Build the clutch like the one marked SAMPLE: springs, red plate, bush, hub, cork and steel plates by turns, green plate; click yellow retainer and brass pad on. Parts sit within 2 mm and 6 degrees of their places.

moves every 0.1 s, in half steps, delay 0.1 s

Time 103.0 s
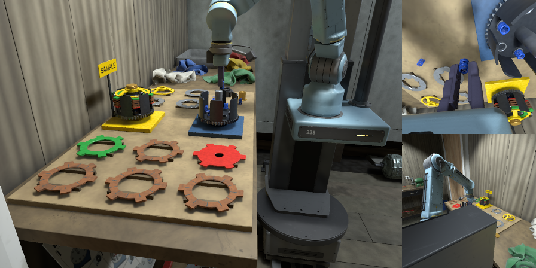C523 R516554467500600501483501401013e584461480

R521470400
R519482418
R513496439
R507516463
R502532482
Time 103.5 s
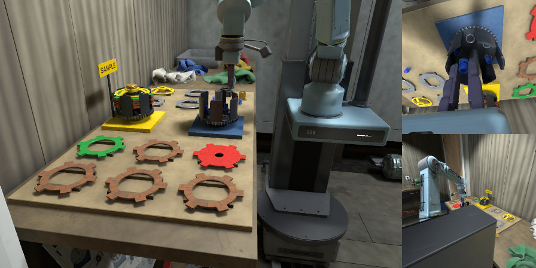C523 R521549445501600501484501401013e589462472

R501548494
R500556498
R500556500
R500546502
R500526502
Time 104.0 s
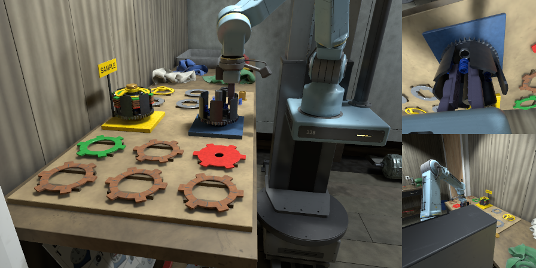C523 R521562443501600501484501401013e585467467

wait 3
R500500500
hold
R500502498
R500506498
R500512498
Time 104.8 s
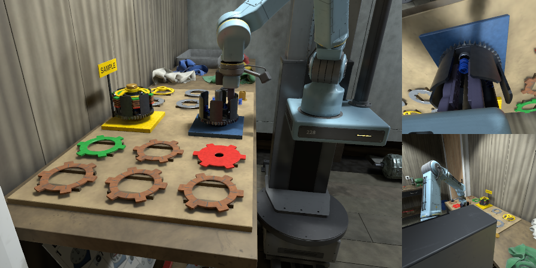C523 R521565443501600501484501401013e584468466

R500512500
R500508500
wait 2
R500506500
R500504500
R498504501
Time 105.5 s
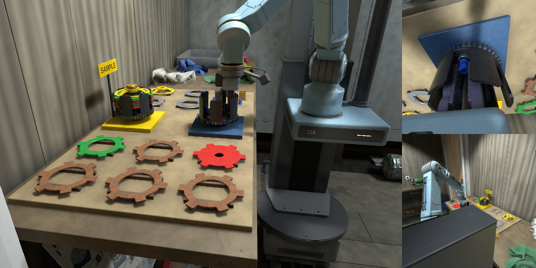C523 R521566443501600501484501401013e584468465

hold
R500504500
R502502499
hold
hold
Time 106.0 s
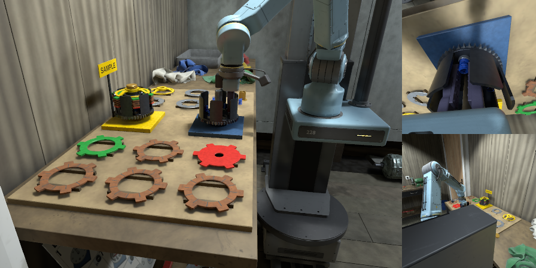C523 R521567443501600501484501401013e584469465

R500502500
R500504500500502500504
hold
hold
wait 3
R500482498
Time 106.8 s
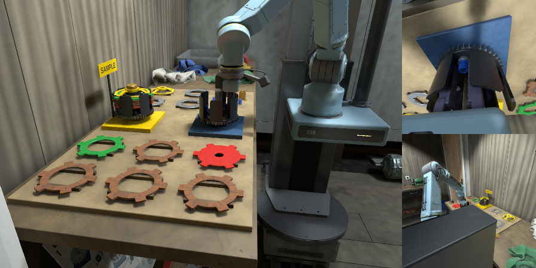C523 R521567443501600501483501401017e583469465

R500464498
R500446500
R498440500
R500446502
R499458506
